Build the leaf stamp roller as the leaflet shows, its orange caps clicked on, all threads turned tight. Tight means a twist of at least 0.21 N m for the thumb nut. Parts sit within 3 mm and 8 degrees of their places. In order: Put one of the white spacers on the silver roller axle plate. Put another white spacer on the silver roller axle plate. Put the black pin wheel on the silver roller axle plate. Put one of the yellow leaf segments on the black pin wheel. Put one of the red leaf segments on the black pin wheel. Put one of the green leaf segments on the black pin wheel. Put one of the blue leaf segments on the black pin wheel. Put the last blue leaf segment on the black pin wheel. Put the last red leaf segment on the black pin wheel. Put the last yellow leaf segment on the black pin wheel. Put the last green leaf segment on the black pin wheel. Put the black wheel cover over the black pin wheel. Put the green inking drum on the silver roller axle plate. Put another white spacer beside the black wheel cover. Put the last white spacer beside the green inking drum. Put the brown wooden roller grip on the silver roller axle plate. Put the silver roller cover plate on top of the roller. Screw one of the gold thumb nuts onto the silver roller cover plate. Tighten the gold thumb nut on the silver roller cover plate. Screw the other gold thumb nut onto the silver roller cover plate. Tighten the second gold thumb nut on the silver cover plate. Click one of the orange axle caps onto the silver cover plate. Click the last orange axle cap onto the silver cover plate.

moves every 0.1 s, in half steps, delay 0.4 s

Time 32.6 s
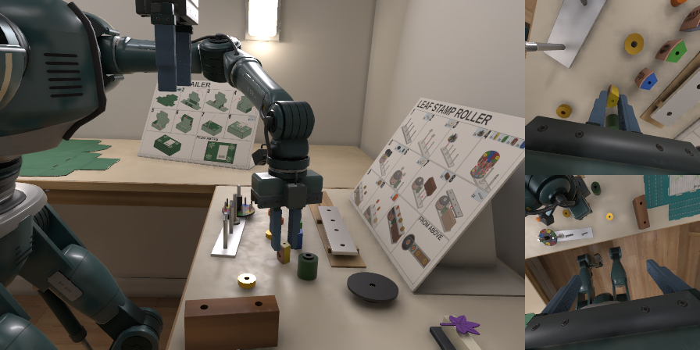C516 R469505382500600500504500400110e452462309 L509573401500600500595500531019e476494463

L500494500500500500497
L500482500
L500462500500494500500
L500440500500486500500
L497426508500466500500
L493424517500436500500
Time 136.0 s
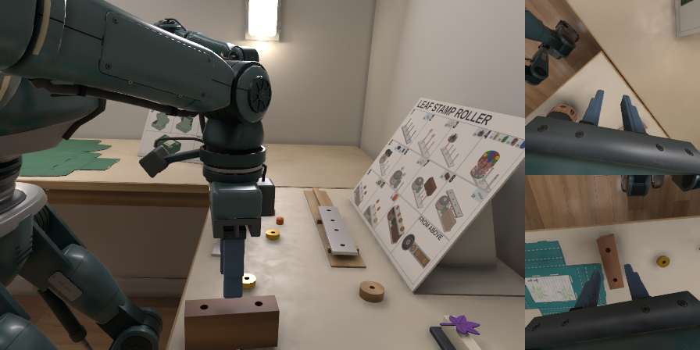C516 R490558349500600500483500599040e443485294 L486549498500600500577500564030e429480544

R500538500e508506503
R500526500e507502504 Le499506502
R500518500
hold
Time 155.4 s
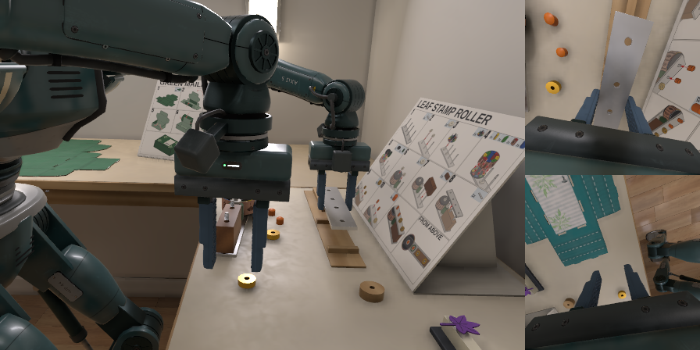C516 R492549343500600500400500507040e437484291 L534563428500600500600500496043e477492474

L403506500
L420510501500502500500
L444512501
L468510500
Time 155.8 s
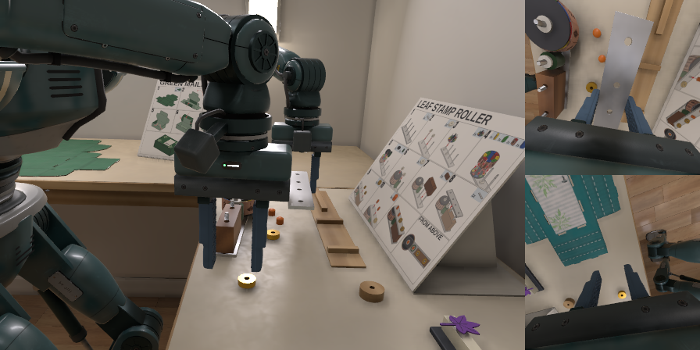C516 R492549343500600500400500507040e437484291 L515556428501600500600499493043e474481488

L486506500
L493502500
Le499494497
L500500500
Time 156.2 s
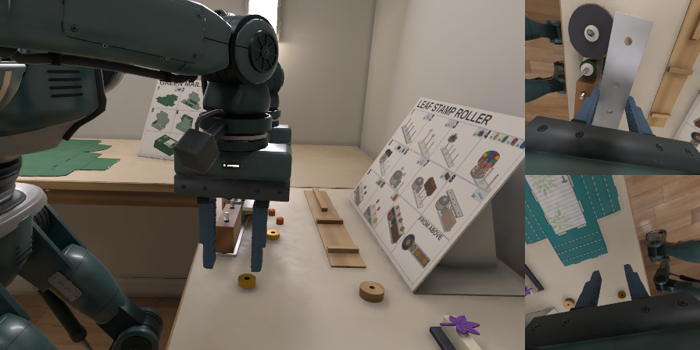C516 R491549343500600500400500507040e437484291 L498558428501600500600499491043e472479494

hold
hold
L487500501
L473500504
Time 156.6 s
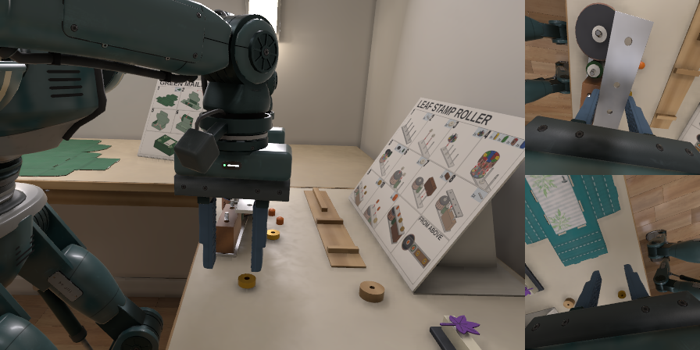C516 R492549343500600500400500507040e437484291 L495559428500600500600500491043e472478494

L462498506500502500500
L458500508
L467506506
L478510504501500503500
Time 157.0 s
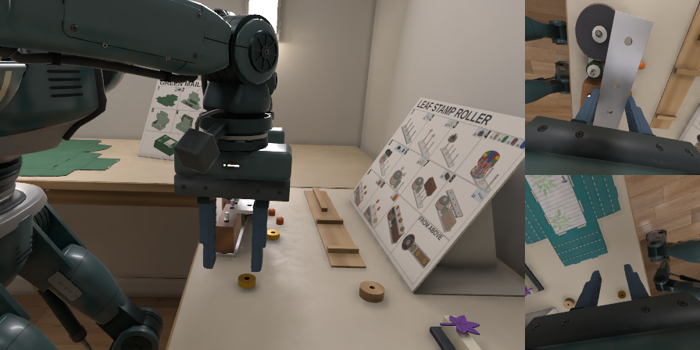C516 R492549343500600500400500507040e437484291 L495559428500600500600500491043e472478495

L489508502
hold
hold
hold
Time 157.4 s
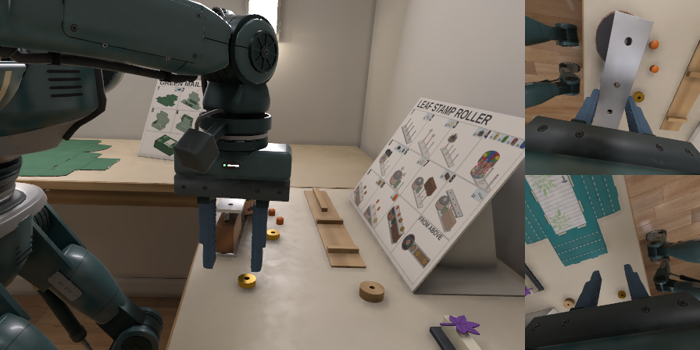C516 R491549343500600500400500507040e437484291 L487559429501600500600499490043e471477497

hold
L500500500
L500502500
L500506500
L501510498
L501510498
L500508500
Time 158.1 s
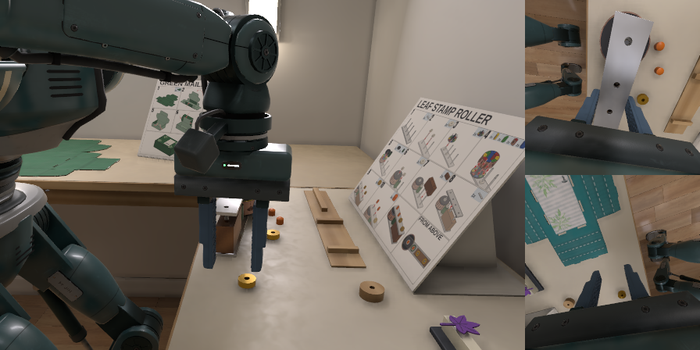C516 R492549343500600500400500507040e437484291 L485560429499600500600501490043e471477497

L500508500
L500508500
L500508500
L500510500
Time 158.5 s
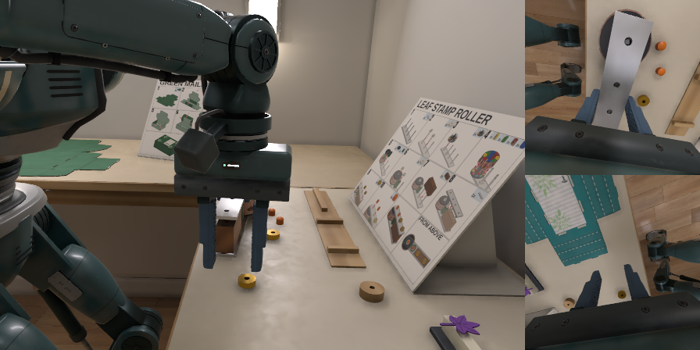C516 R492549343500600500400500507040e437484291 L486562429499600500600501490043e472479497

L500510500
L500506500
L500502500
hold
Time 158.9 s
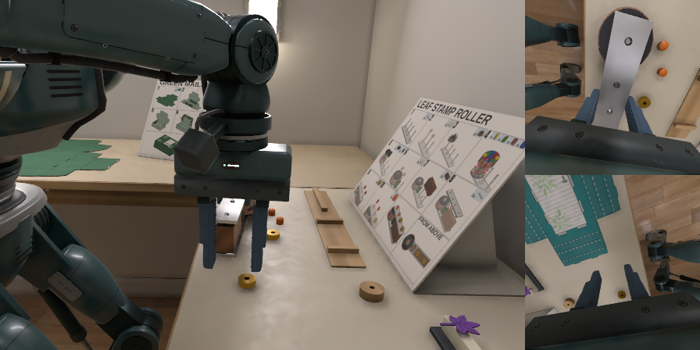C516 R492549343500600500400500507040e437484291 L486564429499600500600501491043e472480497

L499500502501500498500
hold
L500500500500500500500
L500500500500500500510
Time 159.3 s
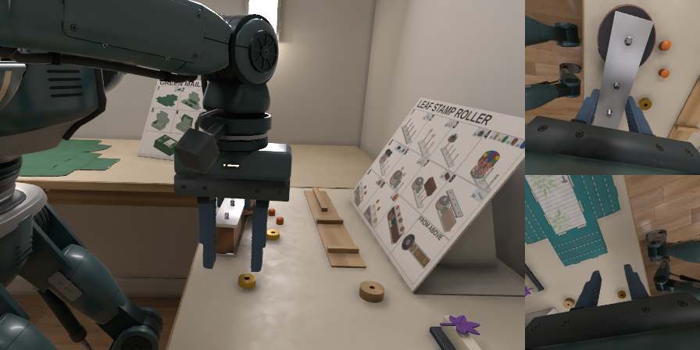C516 R492549343500600500400500507040e437484291 L486566429499600500600501491043e472481496

L500500500500500500509
hold
hold
L500494500
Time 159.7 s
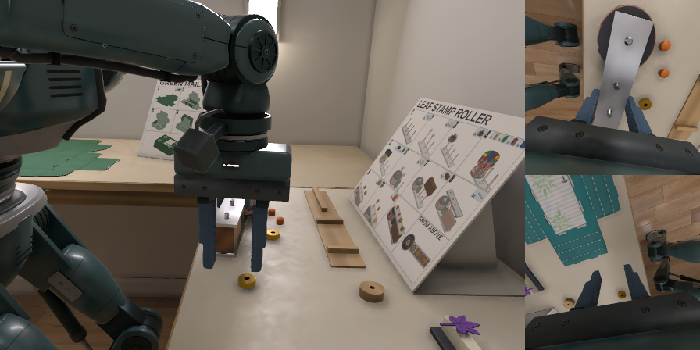C516 R492549343500600500400500507040e437484291 L486566429500600500600500491043e472480497

L500484500
L501468498500494500500
L506450499500484500500e492468502
L519448493500464500500e493466493
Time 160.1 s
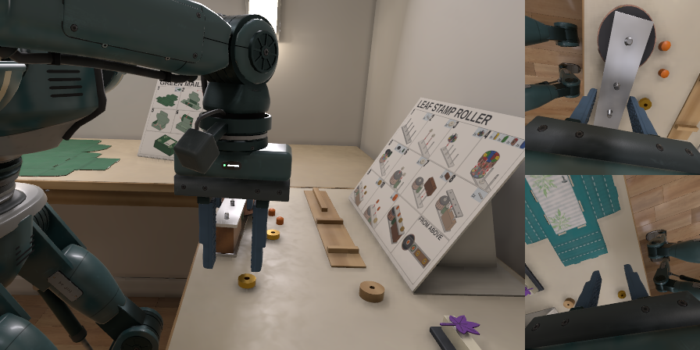C516 R492549343500600500400500507040e437484291 L485566429500600500600500491052e472480497

L536466486500438500500
L548486479499422502500
L553500478499418502500
L551512479500416500500
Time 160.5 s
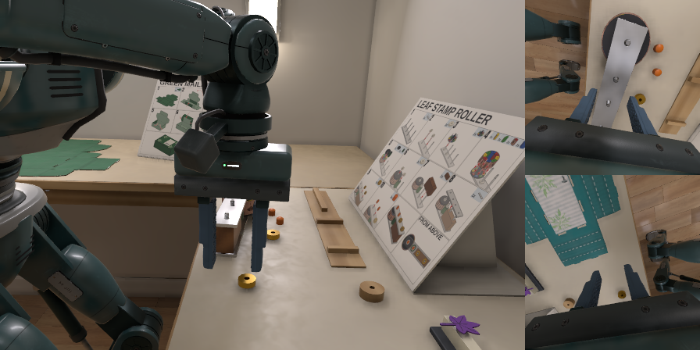C516 R492549343500600500400500507040e437484291 L487558429500600500600500499052e471476497

L546526483500416500500
L538534487500424500500
L526534491498436499500
L516530494498452499500
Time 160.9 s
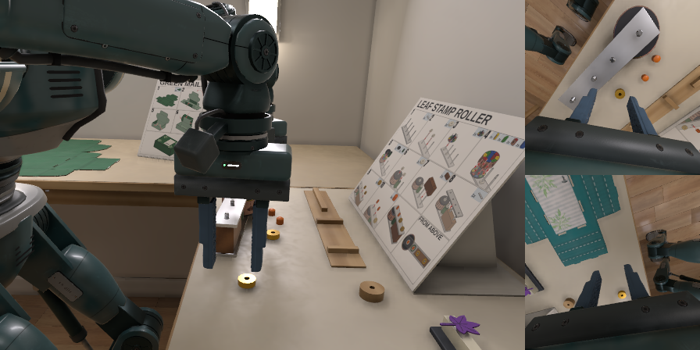C516 R492549343500600500400500507040e437484291 L497555425500600500584500554052e472475492

L509524497500470500500e503504485
L504516498500486500500e502498487
Le501500496
hold
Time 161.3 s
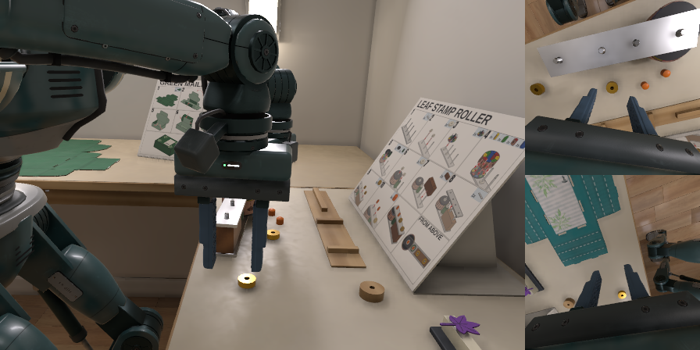C516 R492549343500600500400500507040e437484291 L504562422500600500546500589052e474478486

L502500501
hold
L500500500
L500506500500500500483
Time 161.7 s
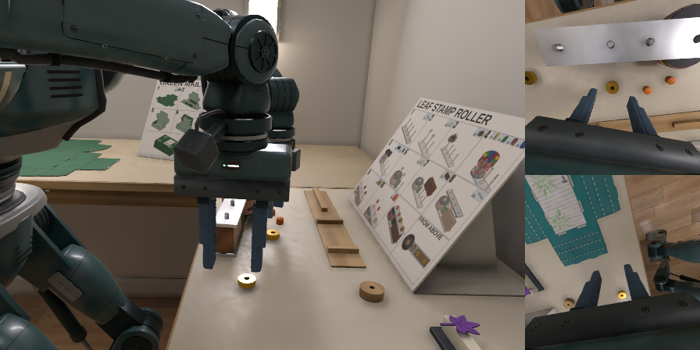C516 R491549343500600500400500507040e437484291 L505565422500600500537500593052e475479484

L500516500
L501530498
L501540498
L503540499
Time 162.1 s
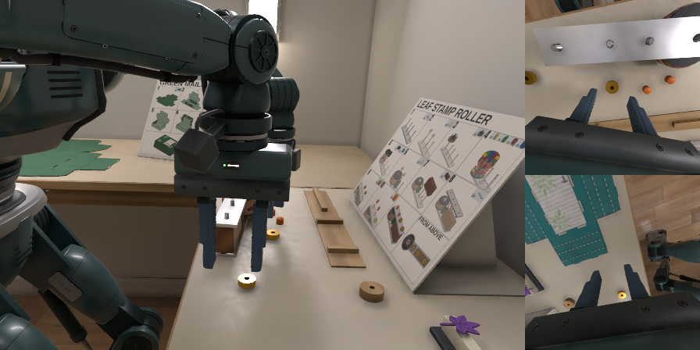C516 R492549343500600500400500507040e437484291 L505565422500600500537500593052e475479484

L502538501
L500530500
L500522500
L500512500501500498500
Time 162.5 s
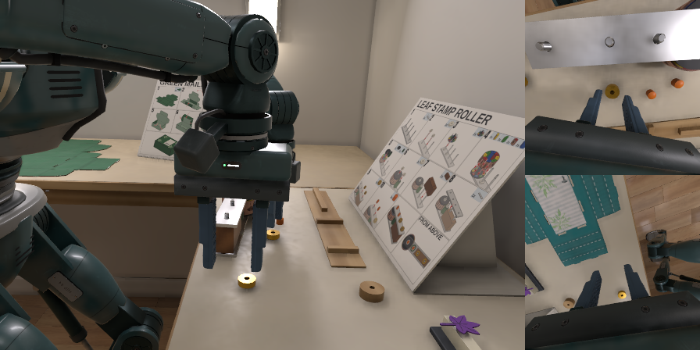C516 R492549343500600500400500507040e437484291 L505572422500600500537500593035e475483483

L500506500
hold
hold
hold
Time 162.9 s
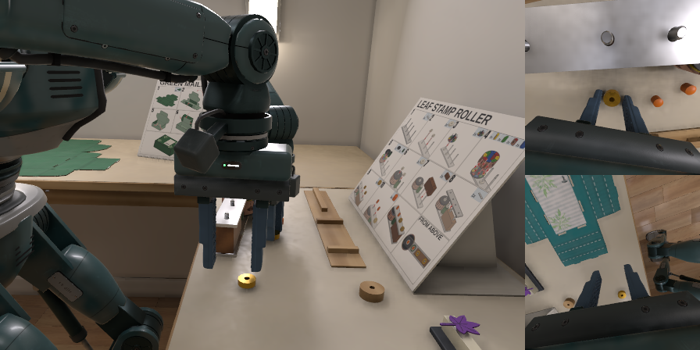C516 R492549343500600500400500507040e437484291 L505577422500600500537500593035e476487481

L500498500500500500465
hold
L500500500
hold
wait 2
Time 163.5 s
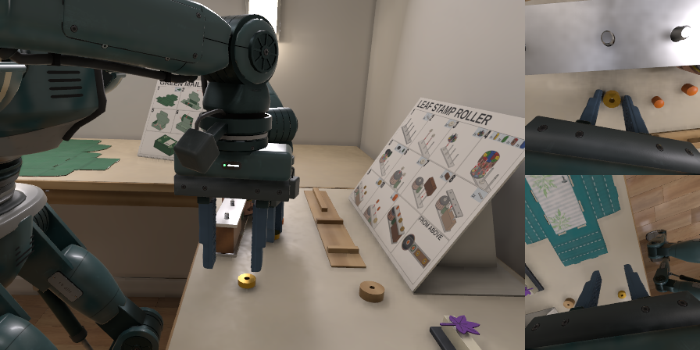C516 R492549343500600500400500507040e437484291 L505578422500600500537500593035e476487481

L500494500
L500484500
L500464500500496500500
L500440500500488500500
L497426501499468502500
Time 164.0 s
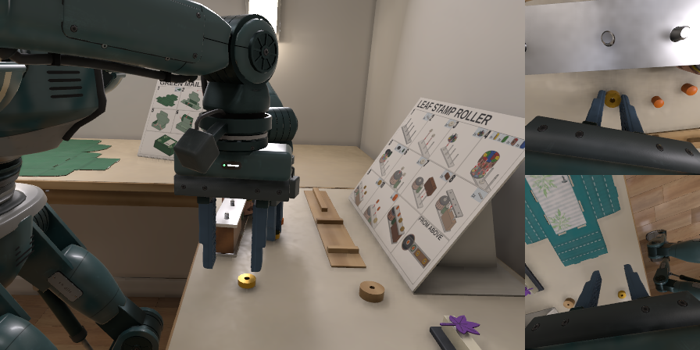C516 R492549343500600500400500507040e437484291 L505578422500600500537500593025e476487481

L493422500499440502500
L480434501500420500500
L461444500500412500500
L442464500499412502500e482446505
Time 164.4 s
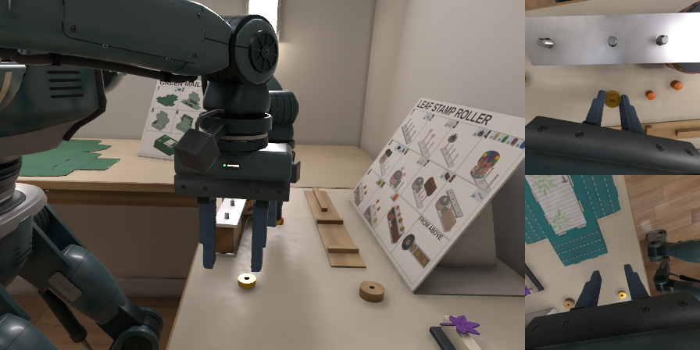C516 R492549343500600500400500507040e437484291 L505568422500600500530500595025e475483482

L432486500499414502500e482450498
L434502501501420503500
L444512501501432503500
L458516501499448502500
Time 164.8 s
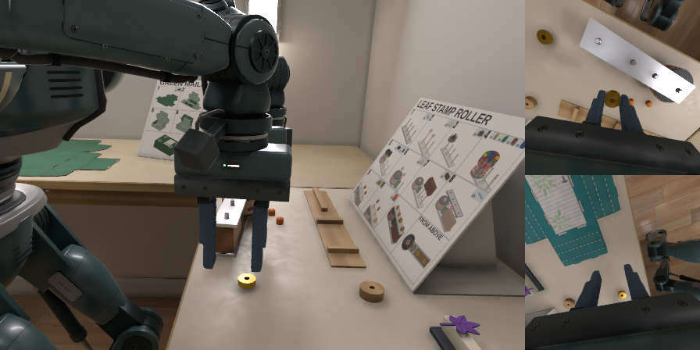C516 R492549343500600500400500507040e437484291 L499555422501600500472500596025e472471485

L474514499500470500500
L486508500500486500500
L493506500
L497502501500498500500
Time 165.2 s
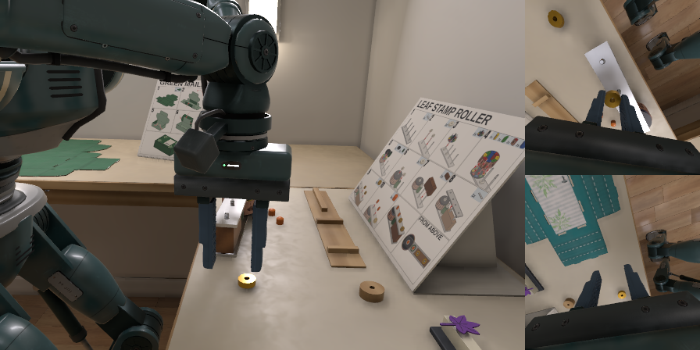C516 R492549343500600500400500507040e437484291 L486555422500600500426500568025e469463484

hold
hold
hold
L502500504
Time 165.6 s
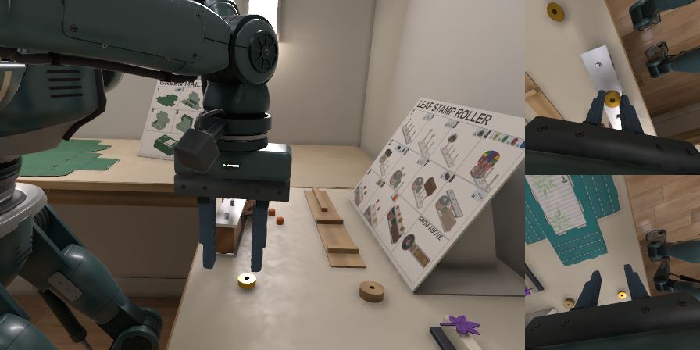C516 R492549343500600500400500507040e437484291 L483557422500600500420500560025e469461483

L507502507
L508502510
L508500510
L507500507
L505504503
L502508501
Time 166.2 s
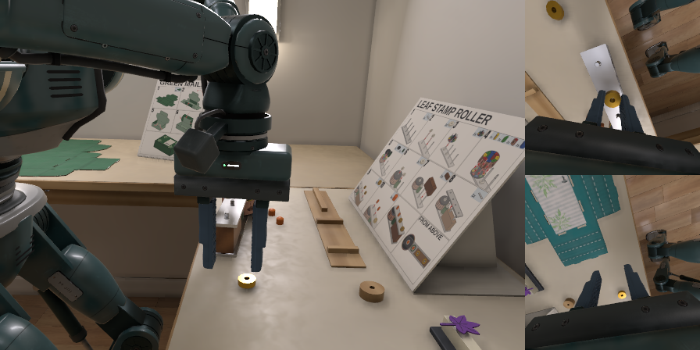C516 R492549343500600500400500507040e437484291 L484557422500600500420500560025e469461484

L500510500
L498508499
L501508498
L500508500
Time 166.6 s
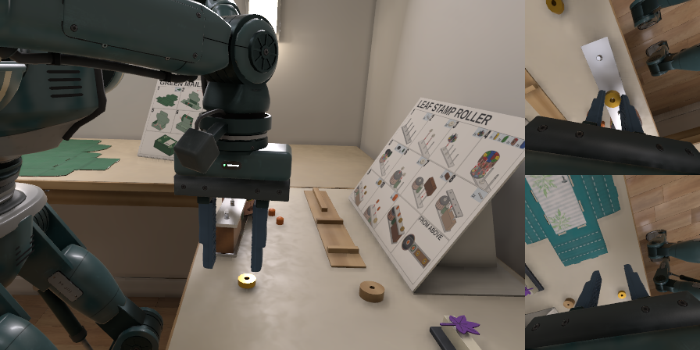C516 R492549343500600500400500507040e437484291 L485558424500600500420500560025e469462485

L500510500
L500508500
hold
hold
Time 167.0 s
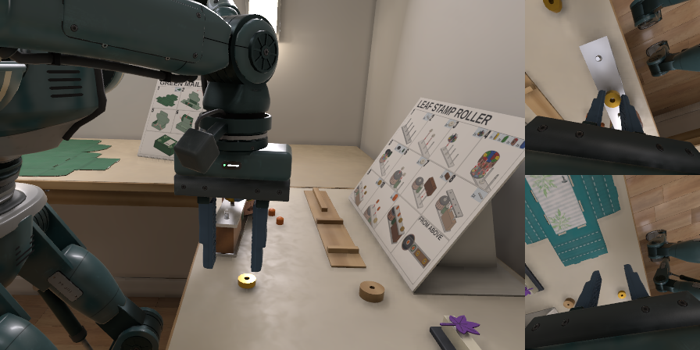C516 R492549343500600500400500507040e437484291 L485560424500600500420500560025e469463484

L500504500498512499500
L498504499500546500500
L498502499500578500500
L498502499500592500500
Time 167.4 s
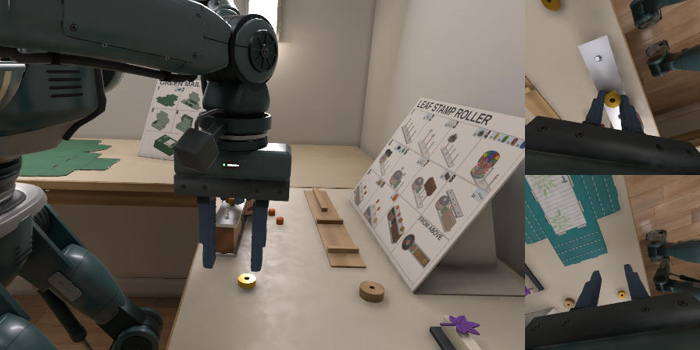C516 R491549343500600500400500507040e437484291 L485561424500600500420500560025e470464484

L498502499500594500500
L498500499500596500500
L498500499500596500500
L498502499500596500500
